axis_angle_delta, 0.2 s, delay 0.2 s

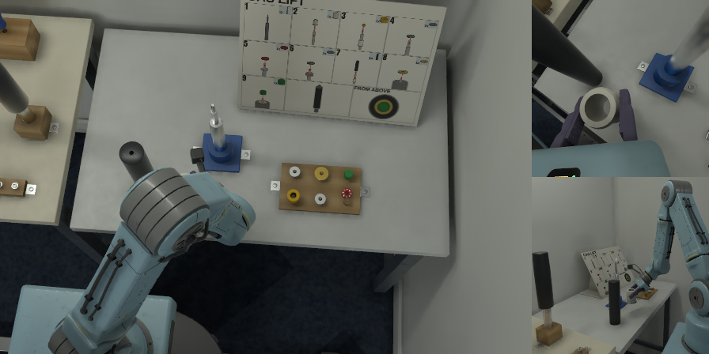R 422 -130 106, 60 49 -63, 63 -77 0, 44. Camera -12 -324 1415, 32 3 -95, 8 -100 0

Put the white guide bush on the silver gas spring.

position: 3.0 -1.8 9.1; rotation: 0.00 -0.01 -1.00 10.1; gripper: 3.5
